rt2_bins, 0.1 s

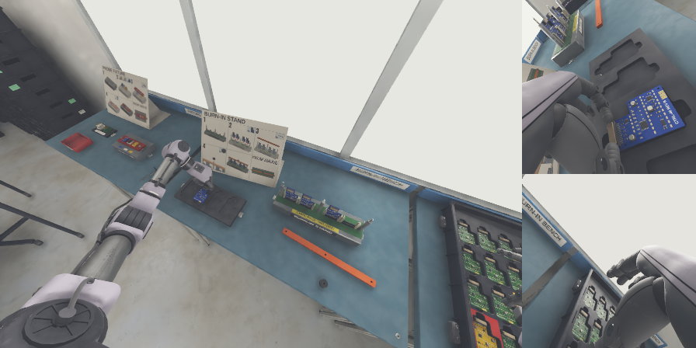R 593 -448 250, 30 -21 -93, 95 12 28, 96, tips 15 -12 123, 26 105 124, 5 106 125, -16 106 122, -40 102 103. L 466 508 26, 0 -2 -100, -24 97 -2, 14, tips 15 -25 109, 22 -65 110, 5 -43 66, -12 -41 58, -27 -38 53. Base. Camera 222 40 744, 51 32 -80, 53 -85 0

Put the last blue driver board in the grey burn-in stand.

0 128 128 128 128 128 128 0 128 128 128 128 128 128 128 128 128 128 128 128 128 128 128 131 130 127 128 128 128 255 128 129 128 128 127 128 128 128 128 128 128 128 128 128 128 128 128 128
